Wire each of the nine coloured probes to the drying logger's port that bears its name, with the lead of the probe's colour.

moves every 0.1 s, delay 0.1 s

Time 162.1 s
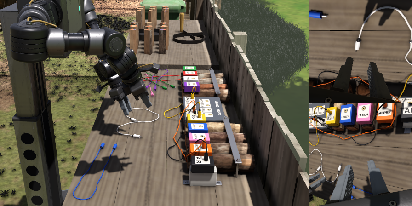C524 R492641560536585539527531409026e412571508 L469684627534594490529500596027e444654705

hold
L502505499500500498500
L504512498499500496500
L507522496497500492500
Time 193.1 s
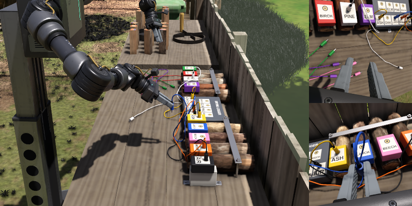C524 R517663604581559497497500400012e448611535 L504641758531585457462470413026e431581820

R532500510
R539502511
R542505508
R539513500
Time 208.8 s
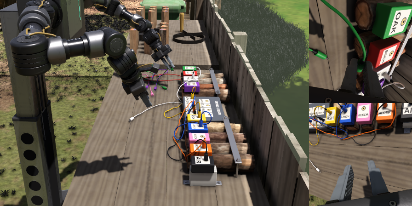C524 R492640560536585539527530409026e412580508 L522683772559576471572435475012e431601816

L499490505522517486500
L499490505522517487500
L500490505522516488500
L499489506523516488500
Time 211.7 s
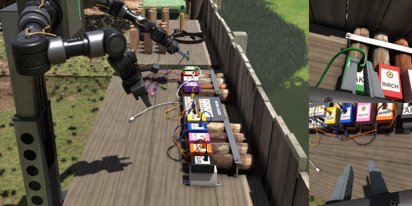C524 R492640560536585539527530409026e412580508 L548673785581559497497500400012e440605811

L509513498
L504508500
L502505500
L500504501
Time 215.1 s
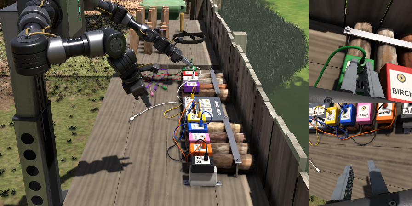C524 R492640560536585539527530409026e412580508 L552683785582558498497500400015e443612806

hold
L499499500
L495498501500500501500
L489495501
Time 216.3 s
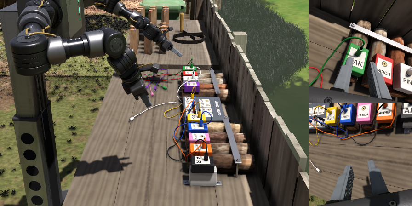C524 R492640560536585539527530409026e412580508 L533666786577564496513479403026e428595819

L475496505476482510500
L477498505477482510500
L479500504478481510500
L480500504479481511500
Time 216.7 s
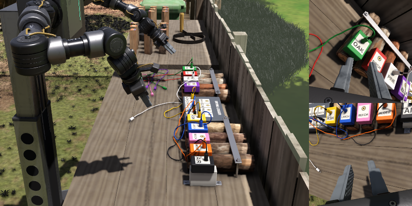C524 R492640560536585539527530409026e412580508 L523665788569572492539453421026e423589822

L481501504479480511500
L482501504480480511500
L483502503481480512500
L483502504481479512500
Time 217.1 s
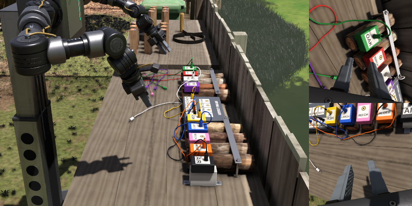C524 R492640560536585539527530409026e412580508 L515665789560579488566442451026e421585823

L483502504482478512500
L482501504483477512500
L482501503483477512500
L482501503484478512500
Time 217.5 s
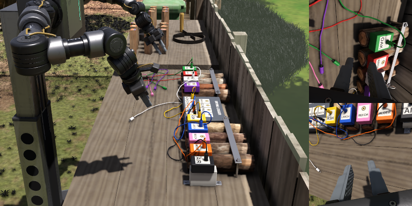C524 R492640560536585539527530409026e412580508 L508665791551585485584447489026e419583823

L482502504485477513500
L481502505486477513500
L479502505486476513500
L476502505487476514500
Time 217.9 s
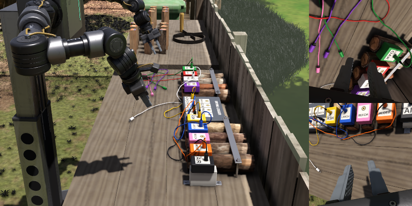C524 R492640560536585539527530409026e412580508 L501666792541589482589464527026e417581824

L473502505488476514500
L470503506489476514500
L467503507490476513500
L468503506491479512500
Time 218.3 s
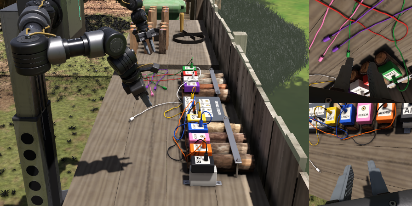C524 R492640560536585539527530409026e412580508 L489667795531593479579488560026e413576825

L471502506494486508500
L479502504497493504500
L489501502
hold
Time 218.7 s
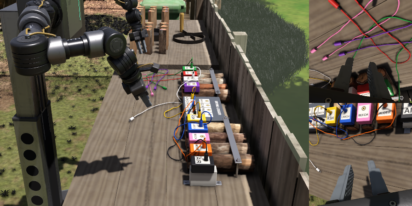C524 R492640560536585539527530409026e412580508 L479668797526594477567500574026e409572825

L500500500
hold
hold
B500500492
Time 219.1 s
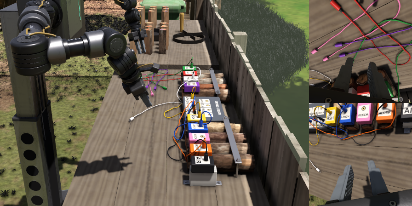C524 R492641560536585539527530409026e412580508 L479668797525594477567500574026e409571825

B500500476
R499500498 L501499499 B500500457
B500500444
L501499497 B500500440
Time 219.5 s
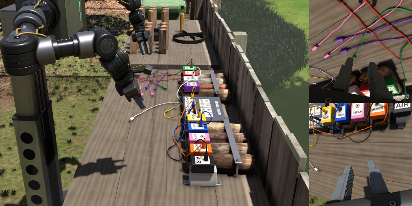C524 R482640551539585535519530407026e394580506 L490668788524594475573500568026e426571821

B500500446
B500500461
B500500478
R501499503 L500501503
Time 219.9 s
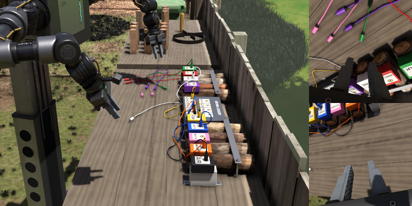C524 R464641536544585530506531405026e373580505 L506668769520594472582500557026e445572814

L499501503
R501500501
hold
L500499499
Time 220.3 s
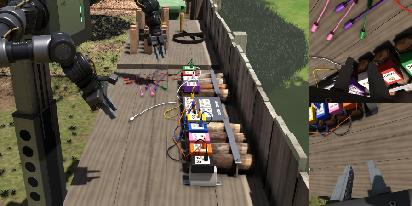C524 R464640537544585529505530405026e374580505 L506668770519594472583500556026e445571814

hold
hold
hold
L500508501
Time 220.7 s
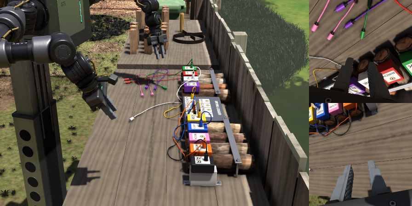C524 R464641537544585530505530405026e374580505 L506668770520594472583500556026e445571814

L499518501
L499531501
L499538501500499500500
L499535502
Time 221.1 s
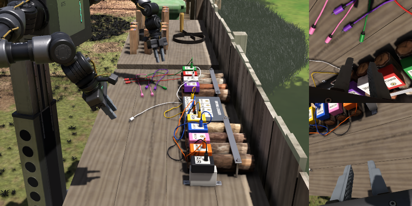C524 R464641537544585530505530405026e374580505 L506677770519594472583500556026e447577813

L499525502
L499513501
hold
hold
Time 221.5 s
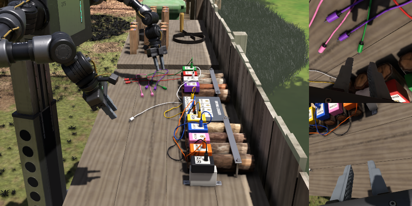C524 R464640537544585529505530405026e374580505 L506686771520594472582500557026e449580812

hold
hold
L502505498499500499500
L503511496497500498500
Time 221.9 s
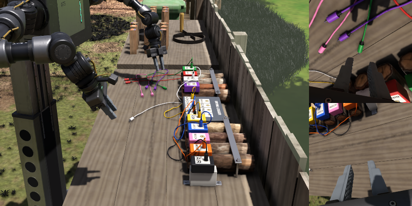C524 R464641537544585530505530405026e374580505 L506686771520594472582500557026e449581812

L505521492492499495500
L507528491488498492500
L508534489486498491500
L508535488487499490500
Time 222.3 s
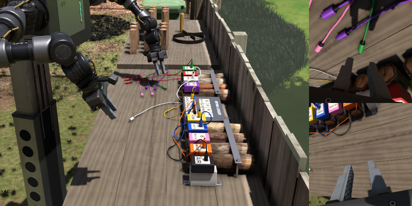C524 R464641537544585530505530405026e374580505 L508695767527588461581500558026e450588811

L507532489491499493500
L505527491
L505520494499500499500
L502513497500500499500
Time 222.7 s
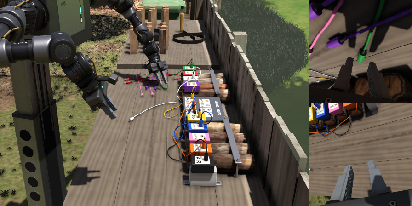C524 R464640537544585529505530405026e374580505 L511707763534581452581501559026e452599807

L501508499
L500505500500500500473
hold
hold
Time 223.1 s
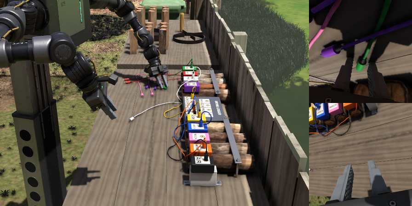C524 R464640537544585530505530405026e374580505 L511710763534581452581500559025e452602806

hold
hold
L500500500
hold
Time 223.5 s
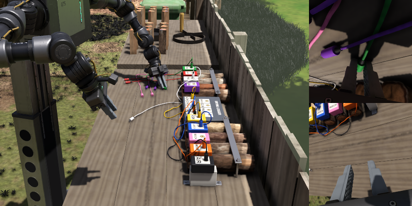C524 R464641537544585530505530405026e374580505 L511710763534581452581500559012e452602806

hold
L500497498
L501493494
L501487487
L501484479
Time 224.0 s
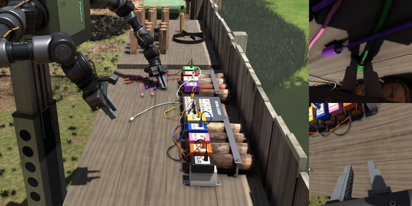C524 R464640537544585529505530405026e374580505 L511709761534581452581500559012e452600807

L501483467
L500482456
L500476448
L500469447500501499500
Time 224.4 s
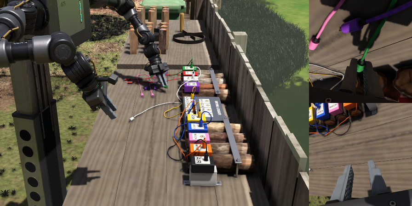C524 R464640537544585529505530405026e374580505 L512702747534581453581500559012e454599806

L500463459505507493500
L499461474510513486500
L499465484513517483500
L499470485514518482500
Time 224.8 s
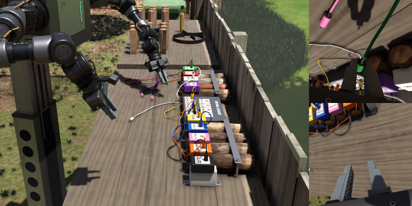C524 R464641537544585530505530405026e374580505 L512687732539581456586485548012e455595807

L500476486515519482500
L500480485516519482500
L500485483517518483500e508504495
L499488483518517484500
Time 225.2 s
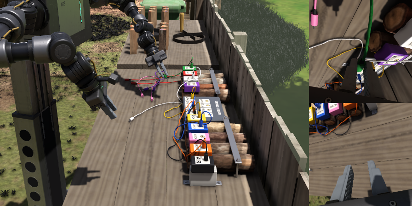C524 R464640537544585529505530405026e374580505 L511677726548579462588455518012e456595806

L500489484519518484500
L499491484519518485500
L499491484519517485500
L499492484520517485500
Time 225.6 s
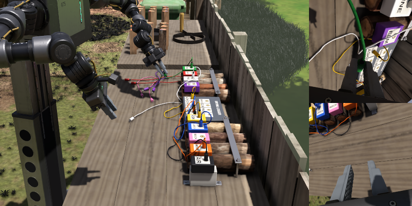C524 R464640537544585530505530405026e374580505 L511673720556577469576437483012e460600803

L499492484521517486500
L499492485521516487500
L499491484522516487500
L499491484522516488500
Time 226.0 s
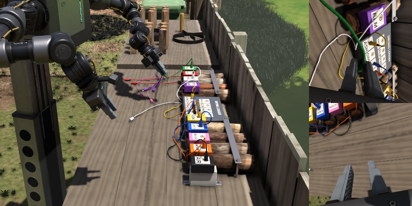C524 R464640537544585529505530405026e374580505 L511670713565573477555435448012e464607798

L499491484522516489500e507524482
L499491483523515489500e502531480
L499491481524514489500e506531475
L500491480524514490500
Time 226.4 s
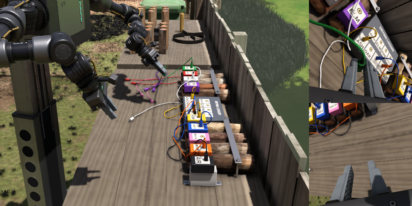C524 R464641537544585529505530405026e374580505 L510667707571568484531449419012e466619790

L502491476525514490500
L503495473525514491500
L505500469525513492500
L508506468523512493500
